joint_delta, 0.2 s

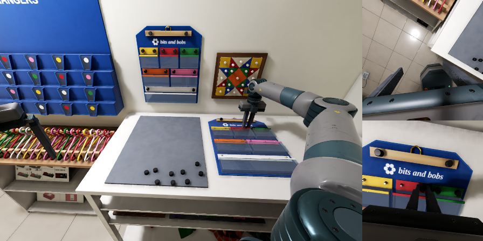R joints 87 80 -91 62 -89 86 20, 492 -792 826, 0 0 -100, -61 -79 0, 18. L joints 107 33 -90 96 106 -98 64, 608 156 1018, 0 0 -100, 0 -100 0, 128. Torso joints 597. Base. Head -35 33. Camera 128 -53 1342, 69 -48 -55, -57 -82 0

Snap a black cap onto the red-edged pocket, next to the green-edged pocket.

R496500499499501496499482 L500499500499500500500500 B500500500 E501500
